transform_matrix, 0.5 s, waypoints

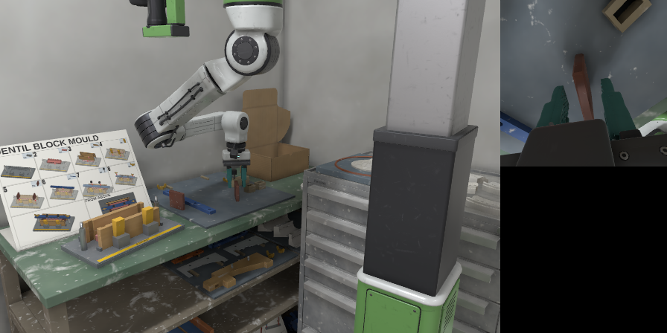R 605 -256 67, 0 0 -100, -69 -72 0, 40. Base. Camera -297 795 515, 60 -75 -27, -78 -62 0
matrix: 0.723 -0.691 -0.004 0.605 -0.691 -0.723 0.001 -0.256 -0.004 0.002 -1.000 0.067; gripper: 0.040
base: 0.000 0.000 0.000

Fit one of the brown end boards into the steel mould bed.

matrix: 0.723 -0.691 0.004 0.604 -0.691 -0.723 -0.005 -0.256 0.006 0.001 -1.000 0.063; gripper: 0.000
